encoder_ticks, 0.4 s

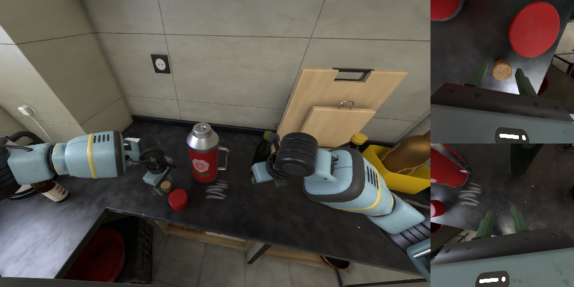R joints 78 35 -55 124 52 -105 -126, 466 -136 156, 33 9 -94, 26 -96 0, 38. L joints 108 43 -105 99 -99 71 -50, 498 223 37, 0 0 -100, -95 32 0, 60. Torso joints 418. Base. Head 3 43. Camera 190 4 571, 73 3 -68, 5 -100 0
2938,2441,1424,3460,2639,858,615,38,3272,2532,858,3174,920,2858,1481,60,418,0,0,2048,2078,2538

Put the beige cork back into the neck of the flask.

2938,2441,1423,3460,2639,858,615,38,3272,2533,858,3175,919,2857,1482,20,418,0,0,2048,2077,2538
